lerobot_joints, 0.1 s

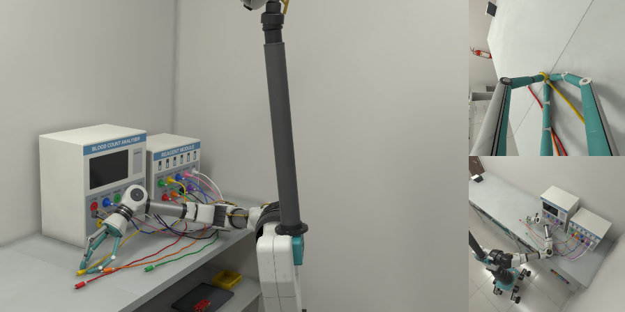R joints 68 53 -51 89 -73 63 -46, 673 -107 915, 28 74 -61, -23 -57 -79, 15, tips 0 -13 200, 13 6 200, -13 6 200. Torso joints 222. Base. Camera -2 1280 1660, 15 -96 -23, -98 -17 6
{"j1.pos": 68.4, "j2.pos": 53.2, "j3.pos": -51.2, "j4.pos": 89.0, "j5.pos": -73.2, "j6.pos": 63.1, "j7.pos": -46.2, "grip.pos": 8, "thumb_x.pos": 0.0, "thumb_y.pos": -13.3, "thumb_z.pos": 199.9, "index_x.pos": 12.6, "index_y.pos": 6.1, "index_z.pos": 199.7, "middle_x.pos": -12.5, "middle_y.pos": 6.3, "middle_z.pos": 199.6, "t1.pos": 221.8, "forward.pos": 0.0, "left.pos": 0.0, "turn_left.pos": 0.0}

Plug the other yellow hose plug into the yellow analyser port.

{"j1.pos": 68.2, "j2.pos": 53.1, "j3.pos": -51.3, "j4.pos": 88.9, "j5.pos": -73.4, "j6.pos": 63.0, "j7.pos": -46.3, "grip.pos": 0, "thumb_x.pos": 0.0, "thumb_y.pos": -7.3, "thumb_z.pos": 199.9, "index_x.pos": 7.6, "index_y.pos": 4.1, "index_z.pos": 199.7, "middle_x.pos": -7.5, "middle_y.pos": 4.3, "middle_z.pos": 199.6, "t1.pos": 221.7, "forward.pos": 0.1, "left.pos": 0.0, "turn_left.pos": 0.0}
